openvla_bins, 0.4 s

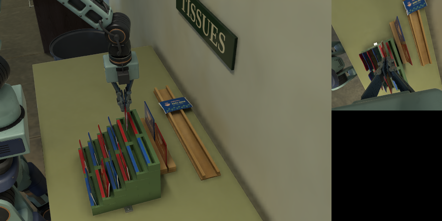R -130 -18 1231, -1 71 71, 97 -15 17, 1. Base. Camera 971, -1 -79 -61

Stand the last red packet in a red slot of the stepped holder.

128 136 131 137 113 123 0 128 128 128
